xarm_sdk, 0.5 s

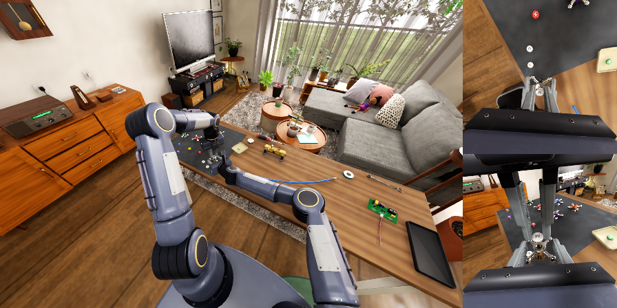R 501 439 78, 45 79 -41, 87 -49 0, 52. L 499 437 125, 0 0 -100, 87 -49 0, 17. Camera 43 74 736, 60 33 -72, 50 -87 2
right.set_servo_cartesian([501.1, 438.6, 78.0, 179.9, -65.7, 60.8])
right.set_gripper_position(399)
left.set_servo_cartesian([499.2, 437.0, 124.8, -179.9, 0.3, 60.6])
left.set_gripper_position(128)

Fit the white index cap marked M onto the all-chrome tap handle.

right.set_servo_cartesian([501.2, 438.5, 77.7, 179.9, -65.7, 60.8])
right.set_gripper_position(323)
left.set_servo_cartesian([500.0, 436.2, 112.3, -179.9, 0.3, 60.6])
left.set_gripper_position(90)
